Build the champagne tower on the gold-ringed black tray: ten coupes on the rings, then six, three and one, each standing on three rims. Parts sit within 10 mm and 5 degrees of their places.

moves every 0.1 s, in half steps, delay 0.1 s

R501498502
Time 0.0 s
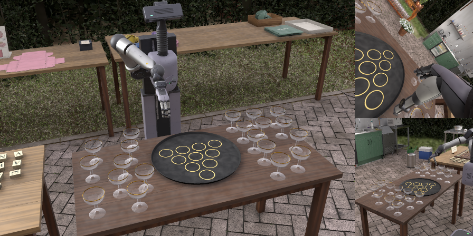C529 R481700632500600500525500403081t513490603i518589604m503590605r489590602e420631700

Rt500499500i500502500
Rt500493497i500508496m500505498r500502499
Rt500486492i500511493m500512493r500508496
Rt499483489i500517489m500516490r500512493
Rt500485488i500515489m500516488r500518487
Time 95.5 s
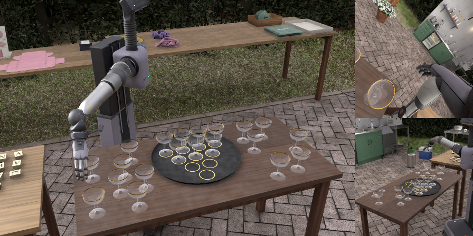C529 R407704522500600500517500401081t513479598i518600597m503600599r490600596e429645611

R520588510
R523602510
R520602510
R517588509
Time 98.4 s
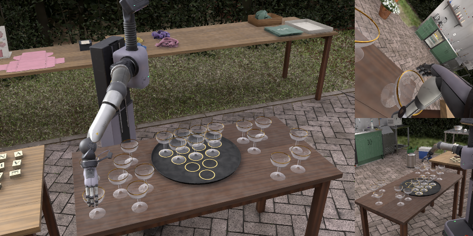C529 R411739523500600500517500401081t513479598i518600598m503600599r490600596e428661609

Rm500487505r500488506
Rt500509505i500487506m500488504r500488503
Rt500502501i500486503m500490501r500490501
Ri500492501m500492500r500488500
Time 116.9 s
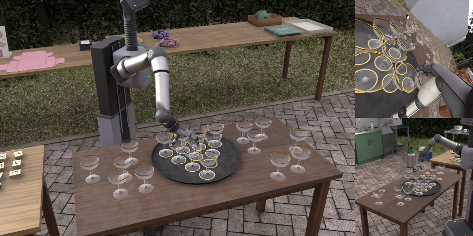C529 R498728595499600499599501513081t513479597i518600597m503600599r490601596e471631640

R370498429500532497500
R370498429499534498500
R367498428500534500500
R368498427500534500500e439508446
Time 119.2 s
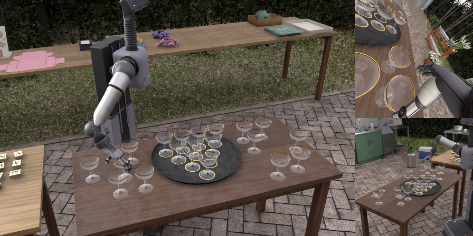C529 R431728556501600500591499458081t513479597i518600597m503600599r490601596e439640614

hold
R502510503
R501524504
R500538503
R500546503
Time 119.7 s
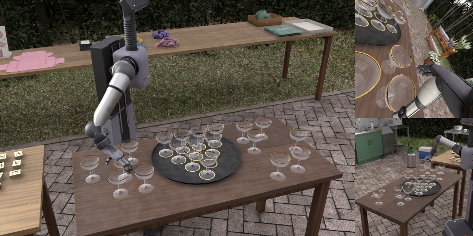C529 R431730556501600500591500458081t513479597i518600597m503600599r490601596e438641614

R501546502498500501500
R501538502
R501524502
hold
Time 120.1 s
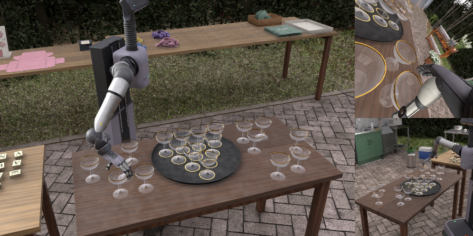C529 R431738556500600500591500458081t513479597i518600597m503600599r490601596e437646612

hold
hold
hold
Rt500507504i500492505m500491505r500491505
Rt500511506i500488507m500488506r500487506
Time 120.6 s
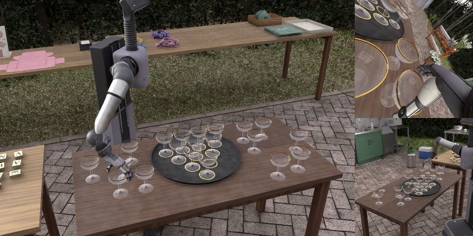C529 R431739556500600499591500458081t513480598i518599598m503599600r490599597e436646612

Ri500488507m500488505r500487505
Rt500507503i500487504m500488502r500489502
Rt500494497i500488502m500490501r500489501
Rt500492495i500501499m500487500r500487500
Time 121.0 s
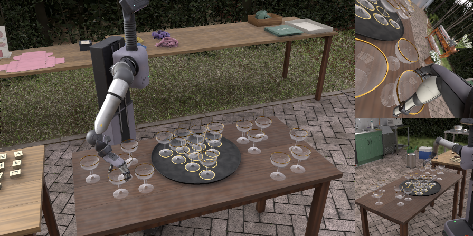C529 R431738556500600499591500458081t512487602i518588605m503585605r490585602e436646612

Rt500497498i500501500m501500500r500497500
Rt500516505i500498501m500499500r500499500
Rt500528508i499488503m500498500r500502500
Rt501535506i499483503m500493500r500499500
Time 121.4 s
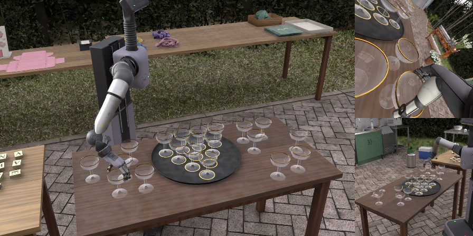C529 R430739557500600499591500458081t513486602i518584606m503582605r490581602e436646612

Rm500491500r500493501
Rt500530504i499485502m501488500r500492501
hold
Rt498529504
hold
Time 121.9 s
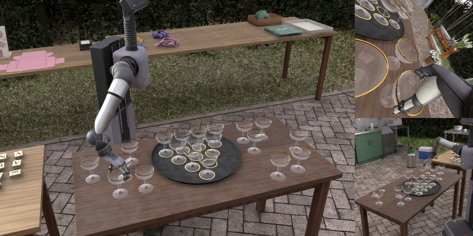C529 R431738556500600500591500458081t513487602i518582606m503581606r489581602e437646612

hold
R501474502
R501444502
R501404502e514444522
R502374503
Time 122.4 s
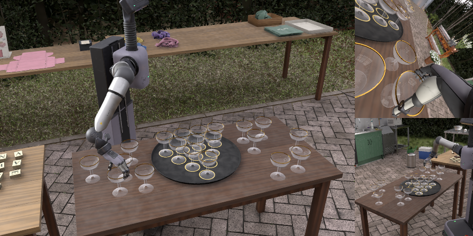C529 R431732556500600500591500458081t513487602i518581606m503581606r489581602e438642614

R504360505500500500500
R508364507t497530504i499488502r501493500
R523390513502498499500
R541422524502496499500
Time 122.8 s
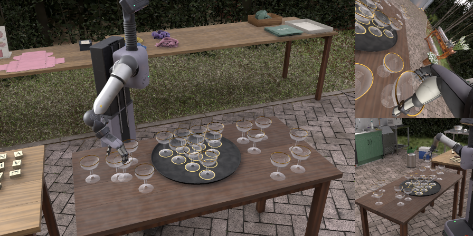C529 R432711557500600500591500458081t513487602i518582606m503581606r489581602e443631620

R573454540500492500500
R603476555500490500500
R623488565500488500500
R632494570500486500500
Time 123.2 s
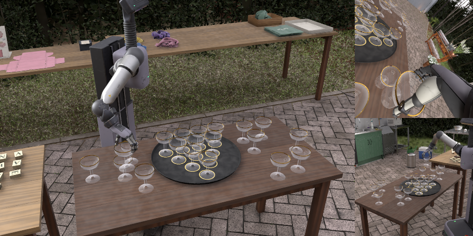C529 R446705564500600500593500463081t513487602i518582606m503581606r489581602e452625628

R633496572500484500500t497529504i499486502e564476567
R633496572500484500500
R633496572500484500500
R633496572500482500500
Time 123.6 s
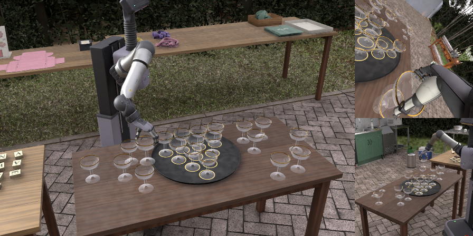C529 R468705575500600500596500471081t512487602i518582606m503581606r489581602e463622639

R633496572500482500500
R632496570500482500500
R632496570500484500500t498528505r502492501
R633496572500486500500
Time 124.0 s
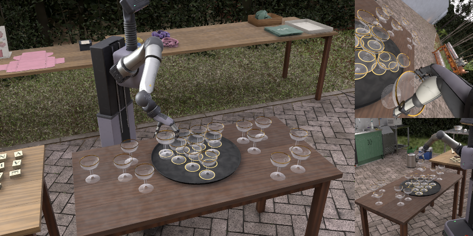C529 R490704586500600500598500480081t512487602i518582606m503581606r489581602e472622651

R633496572500486500500
R633496572500486500500t499528505i499488502m501490500r501493501
R633496572502486499500
R632498570502488499500
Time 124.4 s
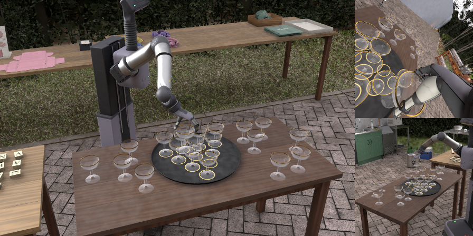C529 R512704597499600500599501488081t511486602i518582606m503581606r490581603e478624661

R626500569499490498500t500527505i498486502r501494500e518512534
R618506566499492498500e509506518
R596520553e504506499
R568540539e510518490
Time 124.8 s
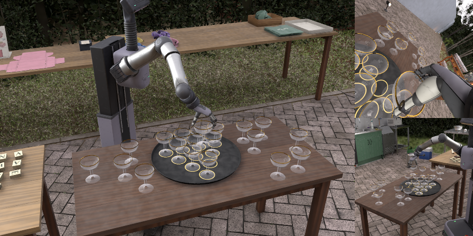C529 R531706608500600500600500493081t512486602i518582607m503581606r490580602e481626665

R537576522500498500500
R519604511
R506616505
R501604502
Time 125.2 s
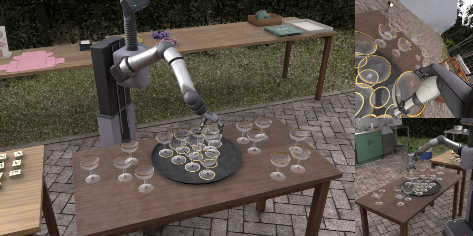C529 R537721610499600500600501494081t512486602i518582607m503581606r490580602e484634661

R497570502
R497536502499500498500
hold
hold
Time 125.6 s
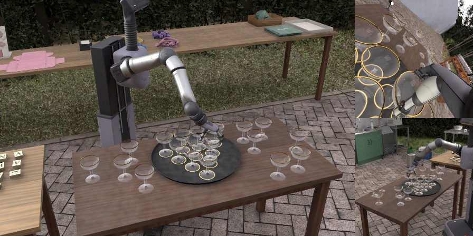C529 R537730610500600500600500494081t512486602i518582607m503581606r490580602e485639658

hold
Rt500527505r500493501
hold
hold
R498494504
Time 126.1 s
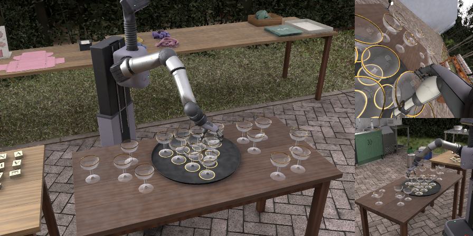C529 R537730610500600500600500494081t513486602i518582607m503581606r489580603e485639658

Rt500526505r501495500
hold
hold
hold
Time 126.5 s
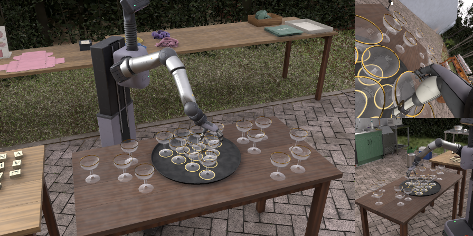C529 R536730610500600500600500494081t514486602i518582607m503580606r489580603e485638658

R500510503501500502500
R502522503504498502500t498526505r501494500
R502532503
R501532502
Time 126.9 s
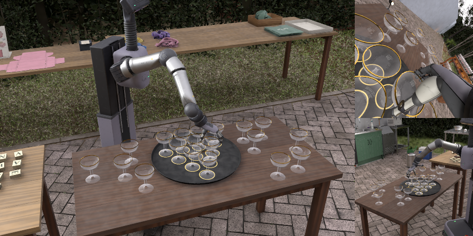C529 R537733610499600502600501495081t513486602i518582607m503580606r489580602e486641657

R501526502
R500518503
R500510503
R500506503t497525505
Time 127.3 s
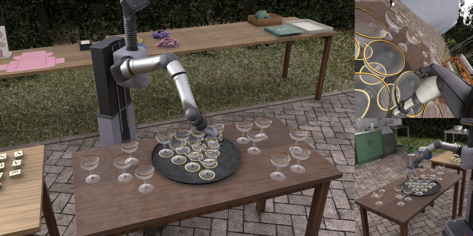C529 R537737610499600502600501495081t513486602i518582607m503580606r489580602e486644656

hold
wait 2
Rt499512504i499494501m500495500r501497500
Rt501500500i500499500m500499500r500499500
Rt500499499i500502499m500502500r500502500
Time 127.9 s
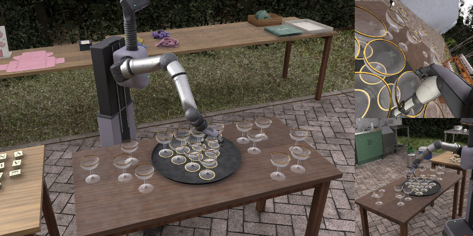C529 R537737610499600502600501495081t512484601i518581607m503580606r490580602e486644656

Rt500497498i500503499m500503500r500503500
Rt499496498i500504499m500504500r500504500
Rt500495497i500508497m500511498r500510499
Rt500499499i500509496m500512496r500513497
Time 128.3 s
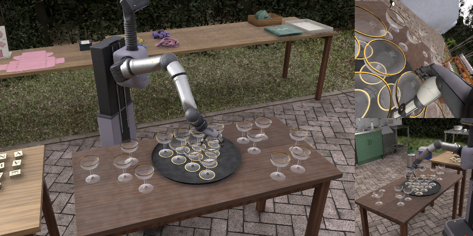C529 R537737610499600502600501495081t512481599i518585605m503584606r489583602e486644656

R498498501t500502500i500508496
Rt501503501r500506497
Ri500503499
Rt500501500
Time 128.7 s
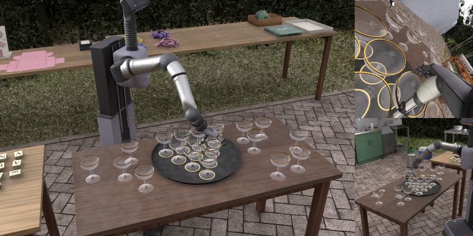C529 R537737610499600502600501495081t513482600i518594601m503595602r489595599e486644656

Rt500501500
R500490503
R500474503
R488456501
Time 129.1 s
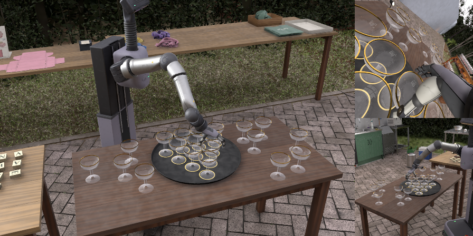C529 R537737610499600502600501495081t513483600i518595601m503595602r489596599e486643656

R465446497m501501500
R433450491
R397466484497498500500
R373482479
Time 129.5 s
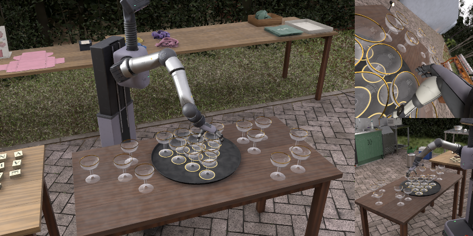C529 R531729609499600502600501495081t513483600i518595601m504596602r489596599e483635657

R359492477499500498500
R356496477499502498500
R355498478499504498500
R353498476498506501500
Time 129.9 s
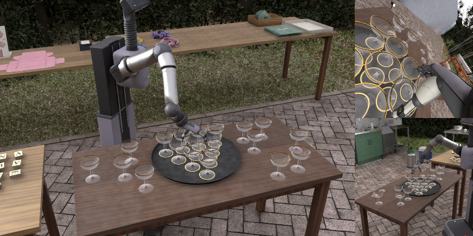C529 R508728605500600500600500495081t513483600i518595601m504596602r489596599e477629651

R353498476498510501500
R353498476500512500500
R355498478500514500500
R355498478501514502500
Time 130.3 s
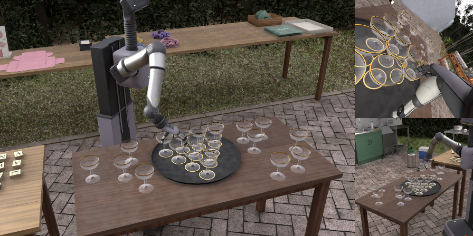C529 R488728601501600500600499491081t513483600i518595601m504596602r489596599e472626645

R355500478501516502500
R353500476501518502500
R353500476498520501500
R355498475498522501500
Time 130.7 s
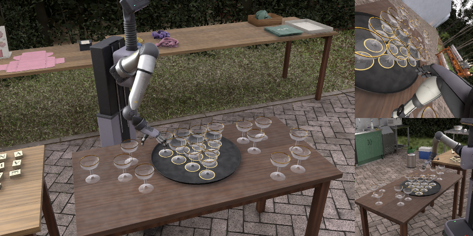C529 R461728597500600500598500481081t513483600i518595601m504596602r489596599e461626634

R356498477498522501500
R355498475501524502500
R353498476501524502500
R353498476501524502500
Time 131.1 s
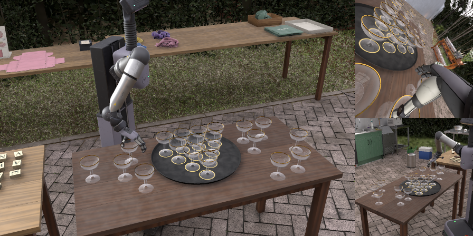C529 R437728592500600500595500468081t513483600i518595601m504596602r489596599e451629625

R355498478500522500500
R356498477498522501500
R355500475498520501500
R359500477498518501500
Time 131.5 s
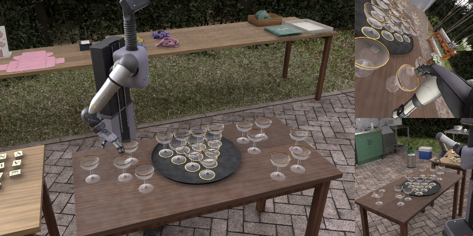C529 R413728588500600500590500456081t513483600i518595601m504596602r489596599e438634617

R370498479500514500500
R401498485501510502500
R440498493
hold
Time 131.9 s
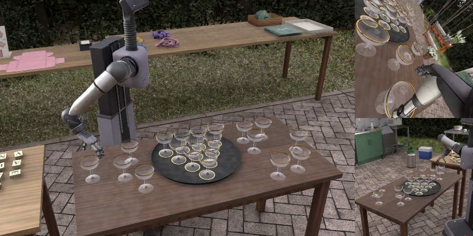C529 R393728585500600500586500450081t513483600i518595601m504596602r489596599e427641613

R493498500498502501500
hold
hold
R507512500t500497498i500504497m500504497r500504498
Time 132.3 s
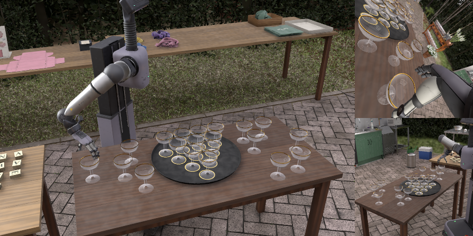C529 R391728584500600500586500449081t513483600i518595601m504596602r489596599e426641612

R512526499t497496498i500505497r500505497
R512540499t497496498
R507548500t500497499
R504546502
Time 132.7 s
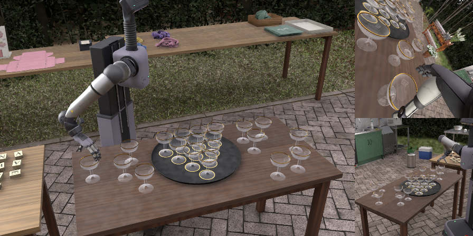C529 R393732584500600500586500449081t511480598i518599598m504600599r489601596e425643612

R503538500
R501524502
hold
hold
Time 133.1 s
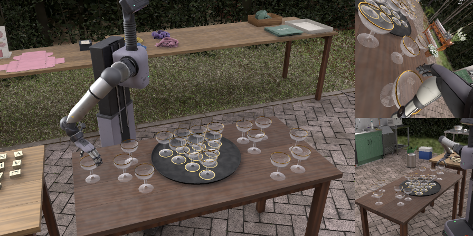C529 R393738584500600500586500449081t513478598i518600598m504600599r489601596e423645611

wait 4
R503500500
hold
hold
hold
Rt500503501i500494504m500496503r500496503
Rt500513506i500486507m500488506r500488506
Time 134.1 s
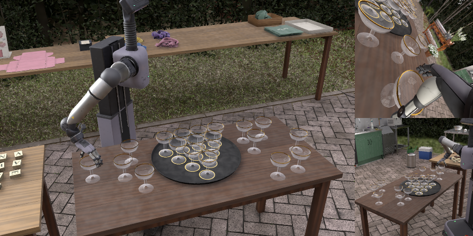C529 R393739584500600500586500449081t513478598i518600598m504600599r489601596e423645611

Ri500485507m500488506r500488506
Ri500484503m500488503r500488504
Rt500502501i500491501m500489501r500490501
Ri500503499m500488500r500487500
